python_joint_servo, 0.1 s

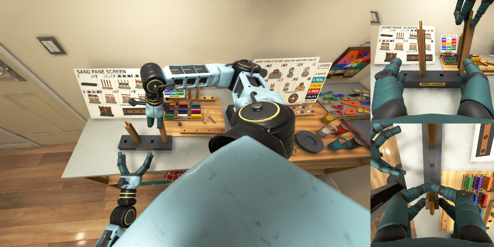R joints 58 64 -60 128 -103 91 -72, 398 -204 219, 11 9 -99, 66 -75 0, 0, tips 19 -8 127, 19 4 125, -19 18 131, -19 -18 130. L joints 8 31 -66 96 49 27 63, 398 -54 109, 65 -75 9, -76 -65 0, 112, tips 19 66 131, 19 -66 131, -19 -66 131, -19 66 131. Torso joints 770. Base. Head -49 55. Camera 100 -55 659, 38 -43 -82, -75 -66 0
right.servo_j([1.014, 1.115, -1.047, 2.241, -1.794, 1.592, -1.250])
right.gripper.move(0.000)
right.move_thumb(0.019, -0.008, 0.127)
right.move_index(0.019, 0.004, 0.125)
right.move_middle(-0.019, 0.018, 0.131)
right.move_ring(-0.019, -0.018, 0.130)
left.servo_j([0.131, 0.540, -1.158, 1.676, 0.854, 0.470, 1.092])
left.gripper.move(0.112)
left.move_thumb(0.019, 0.066, 0.131)
left.move_index(0.019, -0.066, 0.131)
left.move_middle(-0.019, -0.066, 0.131)
left.move_ring(-0.019, 0.066, 0.131)
torso.move(0.770)
base.move(0.000, 0.000, 0.000)
head.move(-0.847, 0.966)

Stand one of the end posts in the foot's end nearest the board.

right.servo_j([1.002, 1.119, -1.054, 2.240, -1.807, 1.579, -1.254])
right.move_thumb(0.019, -0.004, 0.125)
right.move_index(0.019, -0.003, 0.121)
right.move_middle(-0.019, -0.006, 0.120)
right.move_ring(-0.019, 0.006, 0.119)
